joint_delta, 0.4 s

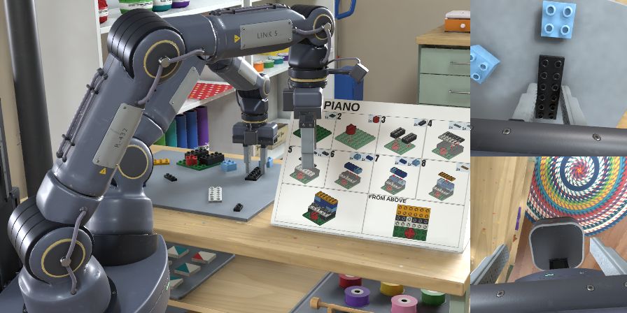R joints -37 39 5 65 -18 90 43, 440 40 258, 0 0 -100, 0 -100 0, 110. L joints 42 35 -33 71 11 60 8, 273 677 27, 0 0 -100, 98 -19 0, 30. Torso joints 430. Base. Camera 494 -1295 642, -13 95 -28, 99 13 -3

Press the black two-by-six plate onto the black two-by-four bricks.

L500500500500501500499470 B500500500
